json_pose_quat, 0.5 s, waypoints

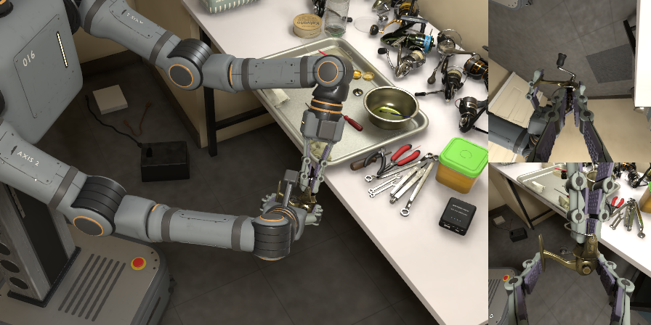R 642 16 87, 0 82 -58, 100 -1 -1, 80. L 663 46 133, 0 -58 -81, 94 28 -21, 9. Camera 792 -751 1037, -22 65 -73, 95 31 -1
{"right": {"position": [0.642, 0.016, 0.087], "rotation": [0.327, -0.634, -0.622, -0.322], "gripper": 0.080}, "left": {"position": [0.663, 0.046, 0.133], "rotation": [0.172, 0.542, 0.783, -0.252], "gripper": 0.009}}

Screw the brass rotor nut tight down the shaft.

{"right": {"position": [0.642, 0.015, 0.087], "rotation": [0.327, -0.634, -0.622, -0.323], "gripper": 0.074}, "left": {"position": [0.663, 0.043, 0.129], "gripper": 0.007}}
